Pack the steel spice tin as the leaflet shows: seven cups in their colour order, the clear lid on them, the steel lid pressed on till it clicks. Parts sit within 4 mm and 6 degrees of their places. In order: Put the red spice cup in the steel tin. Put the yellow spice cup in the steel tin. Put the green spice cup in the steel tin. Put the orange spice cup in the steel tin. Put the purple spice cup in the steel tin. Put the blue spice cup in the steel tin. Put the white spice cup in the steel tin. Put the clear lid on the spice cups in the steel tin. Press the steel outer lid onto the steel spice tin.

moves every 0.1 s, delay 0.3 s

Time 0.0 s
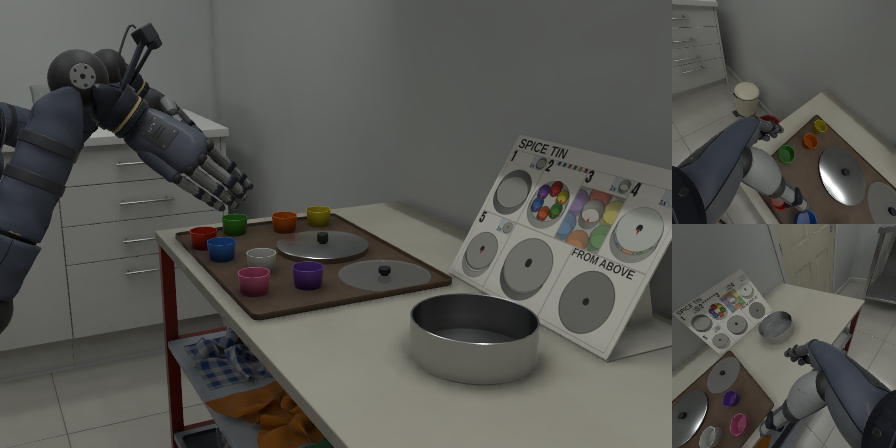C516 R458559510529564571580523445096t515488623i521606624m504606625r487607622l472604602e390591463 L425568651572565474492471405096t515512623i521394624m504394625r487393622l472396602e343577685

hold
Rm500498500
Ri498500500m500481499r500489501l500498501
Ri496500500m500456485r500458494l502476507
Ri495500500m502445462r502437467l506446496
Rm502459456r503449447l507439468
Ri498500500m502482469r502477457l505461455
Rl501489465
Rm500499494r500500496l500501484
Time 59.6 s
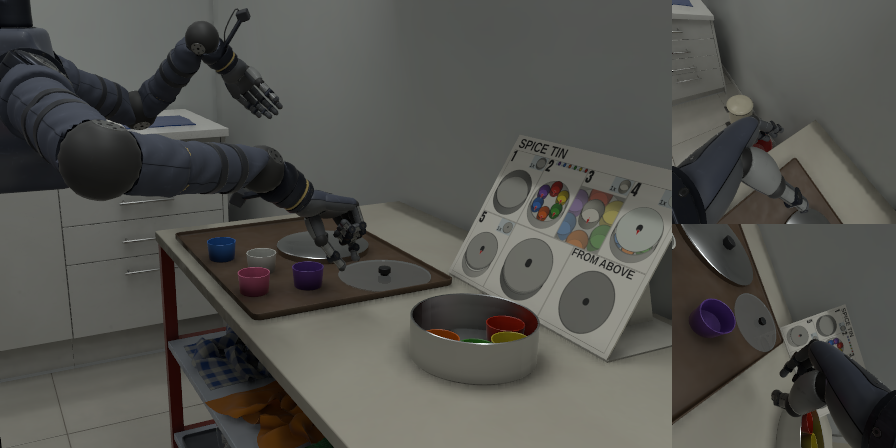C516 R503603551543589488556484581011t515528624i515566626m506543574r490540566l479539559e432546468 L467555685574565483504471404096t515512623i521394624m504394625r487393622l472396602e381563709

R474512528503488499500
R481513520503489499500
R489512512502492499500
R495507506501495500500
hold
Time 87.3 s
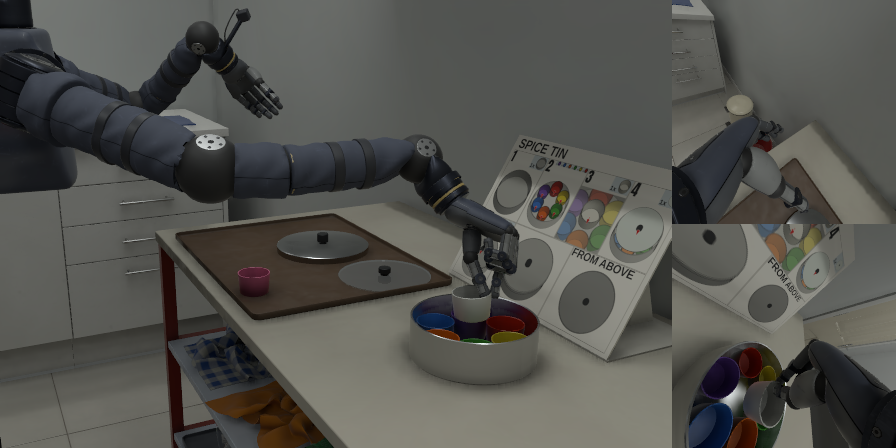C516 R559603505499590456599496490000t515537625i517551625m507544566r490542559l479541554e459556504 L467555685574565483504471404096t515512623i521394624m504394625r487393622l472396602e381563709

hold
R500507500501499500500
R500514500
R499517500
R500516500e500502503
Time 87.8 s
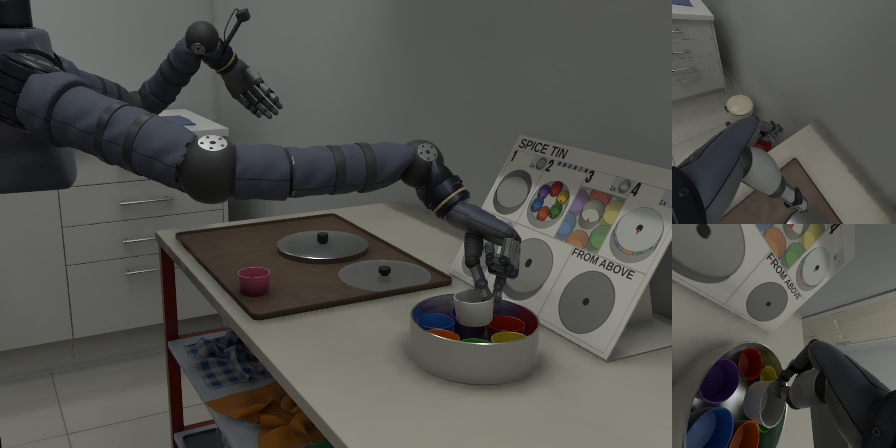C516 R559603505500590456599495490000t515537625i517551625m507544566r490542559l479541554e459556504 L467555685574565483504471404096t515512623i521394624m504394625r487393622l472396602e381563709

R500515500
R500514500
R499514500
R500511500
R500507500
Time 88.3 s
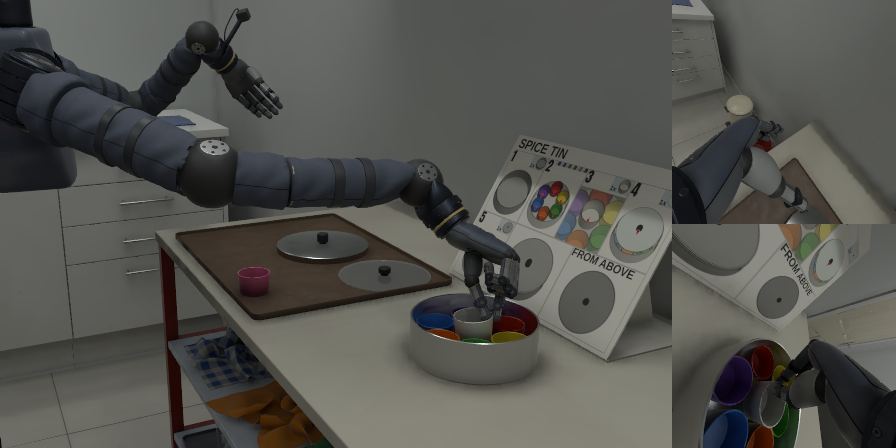C516 R559612505500590457599495490000t515537625i517551625m507544566r490542559l479541554e458559506 L467555685574565483504471404096t515512623i521394624m504394625r487393622l472396602e381563709

hold
hold
hold
R499499500t501504499i500498500
R500498500t500499500i500501500
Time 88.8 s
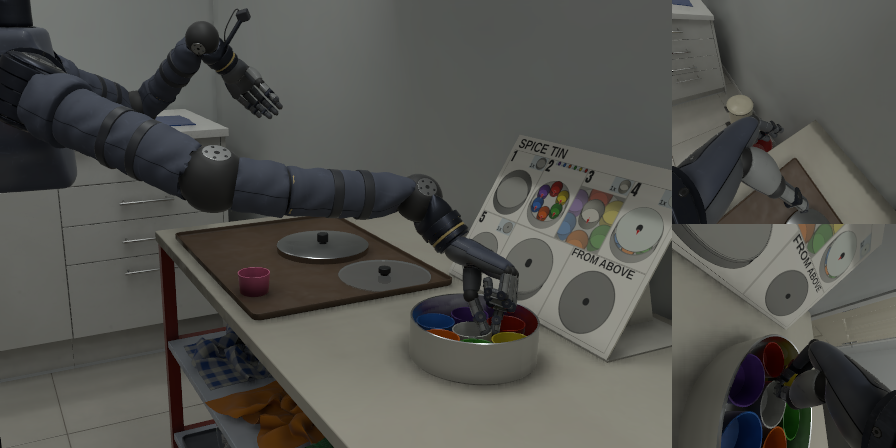C516 R560616505501590457599495490000t515537625i517551625m507544566r490542559l479541554e458560507 L467555685574565483504471404096t515512623i521394624m504394625r487393622l472396602e381563709

R500498500t500498500i500501500
R500497500t500497500i500502500
R499497500t500496500i499503501
R499495500t500496500i499504501
R499490500t500499500
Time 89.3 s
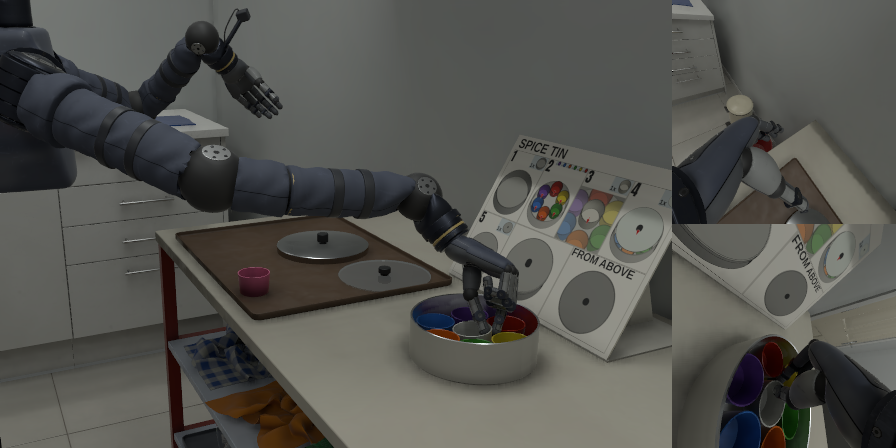C516 R559615505501590457599495490000t515535625i517552626m507544566r490542559l479541554e458560507 L467555685574565483504471404096t515512623i521394624m504394625r487393622l472396602e381563709

R499484500t500502500i500503499m500500503r500500502l500500502
R500478500t500503500i499504500m500500505r500498503l500499504
R500474500i500503499m500500506r501498504
R500474501t500502500m500500505r500498503l501499503
R499479500m499500502r500500502l500500502
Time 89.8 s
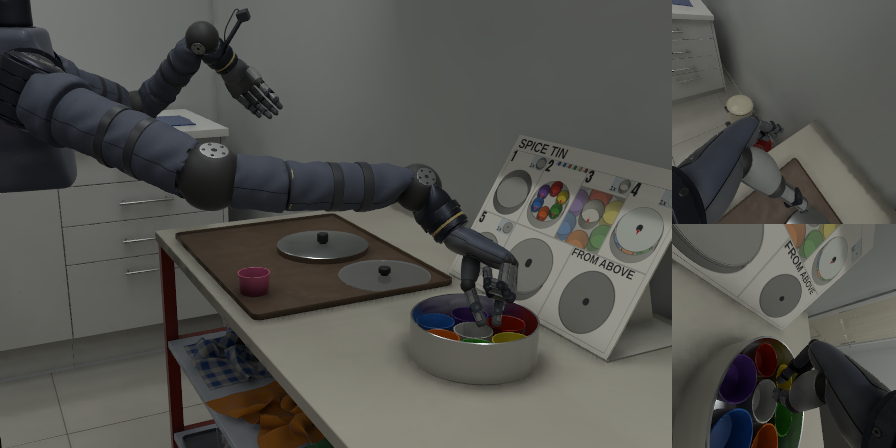C516 R559610505501590457599495490001t515533625i516556626m507544568r490541560l478540555e458558504 L467555685574565483504471404096t515512623i521394624m504394625r487393622l472396602e381563709

R500488499500500501500m499500502r500500502
Rl500500501
Rm500500501r500500502
Rr500501501
Rr500501501
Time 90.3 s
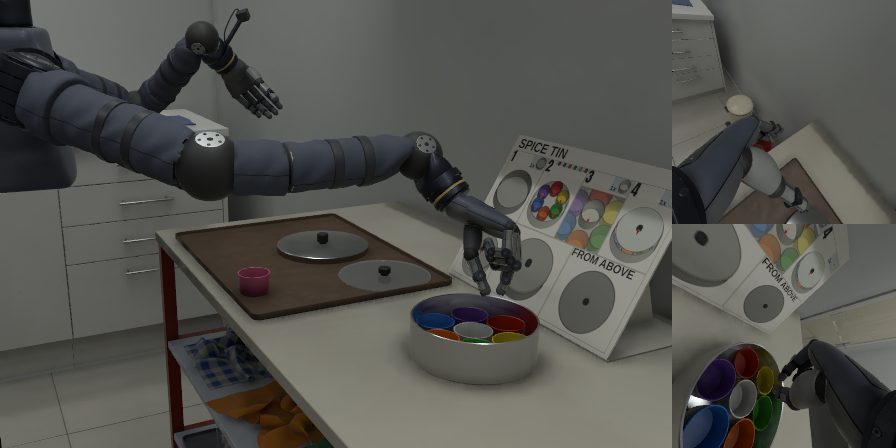C516 R559599505500590457599495491000t515536625i516557625m506544574r490539564l478539559e458555503 L467555685574565483504471405096t515512623i521394624m504394625r487393622l472396602e381563709

R499500500
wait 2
R496500509500497499500t500497500i499504500
R491500520500493499500t500488500i499512500
R487501530500490499500t500483500i499517500
R484501537500488499500e494503489
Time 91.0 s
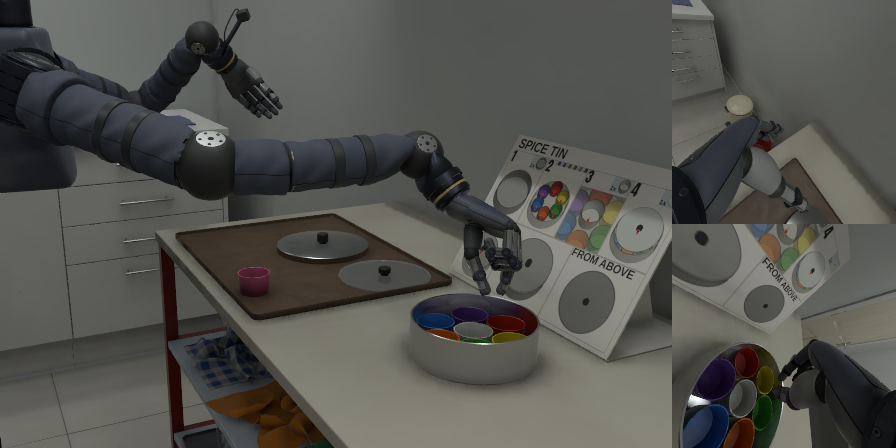C516 R559600506500590457599495491000t515536625i516558625m506544574r490540566l478539559e458555502 L467555685574565483504471405096t515512623i521394624m504394625r487393622l472396602e381563709

R482502543499486499500e495502491
R481503546499486499500
R480505546500487500500
R480504546500487500500
R480504546500486499500
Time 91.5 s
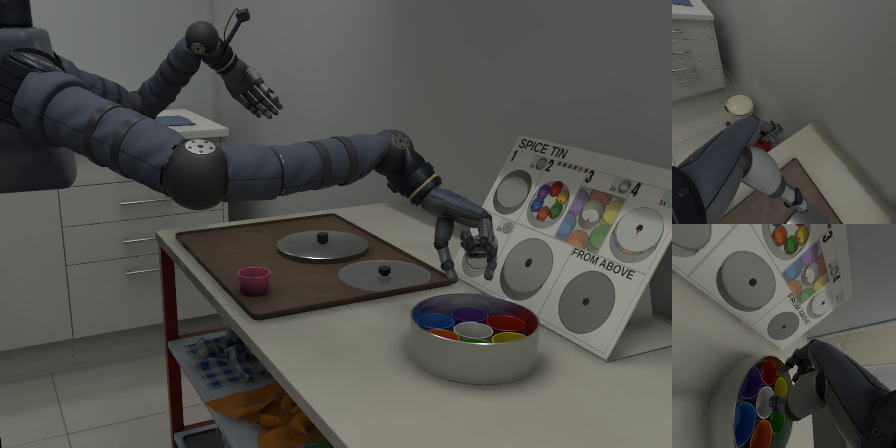C516 R552600522511590457599493510025t515519625i515575625m506544575r490540566l478539559e455557497 L467555685574565483504471404096t515512623i521394624m504394625r487393622l472396602e381563709

R480504546500486499500
R480505546500486499500e503503507
R480505546499486499500
R481504546499486499500
R481505546500486499500
